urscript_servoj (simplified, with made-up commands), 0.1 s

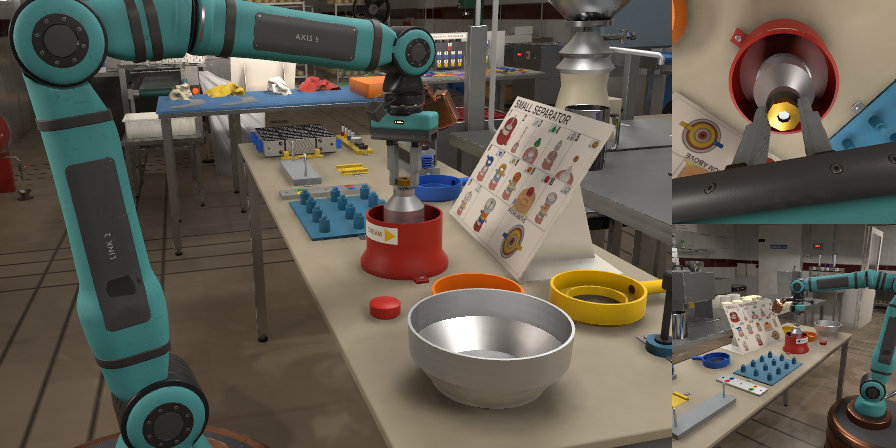R joints 9 -12 111 0 81 -37, 528 -75 156, 0 0 -100, -47 88 0, 29. Camera -234 -986 445, 53 79 -30, 83 -56 -3
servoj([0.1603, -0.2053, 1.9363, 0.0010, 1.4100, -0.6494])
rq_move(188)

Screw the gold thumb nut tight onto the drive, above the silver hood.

servoj([0.1610, -0.2051, 1.9363, 0.0016, 1.4103, -0.0745])
rq_move(211)
